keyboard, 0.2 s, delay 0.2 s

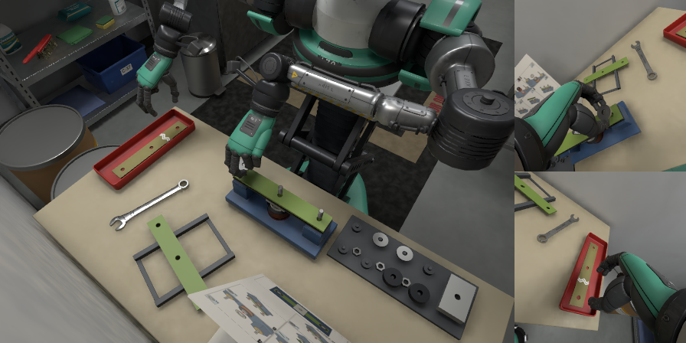R -272 589 670, 1 100 -1, -75 0 -66, 54, tips 14 12 125, 23 81 125, 7 82 125, -10 40 66, -22 39 59. L -44 568 445, 0 100 0, 61 0 79, 24, tips 15 -26 124, 24 -67 125, 6 -64 125, -10 -43 56, -22 -42 51. Base. Camera 1542, -2 80 60, 100 3 0

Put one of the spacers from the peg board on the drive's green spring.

L> f5 x15 middle 0 -1 1
